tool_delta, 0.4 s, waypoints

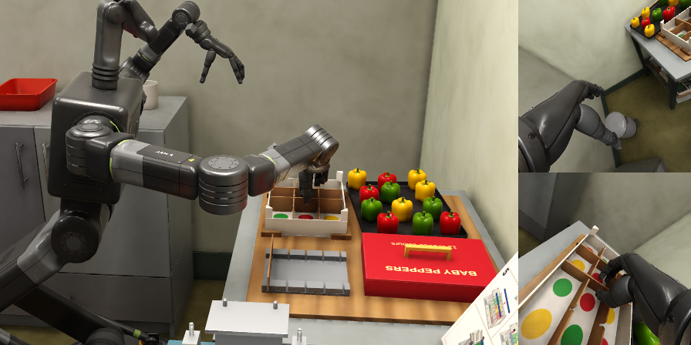R 126 655 1480, 0 99 10, 2 -10 99, 21, tips 15 29 124, 23 65 125, 5 65 125, -10 40 64, -21 36 59. L -113 467 1944, 0 100 0, -100 0 -4, 96, tips 15 12 123, 21 -106 124, 4 -106 125, -13 -107 122, -28 -104 102. Base. Camera 1517, 0 37 93, 100 -1 0

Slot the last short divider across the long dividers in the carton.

R509466436500497522501t500499500i499501500m500501500r500500502l500500500 L500501499500500500500 B500500500
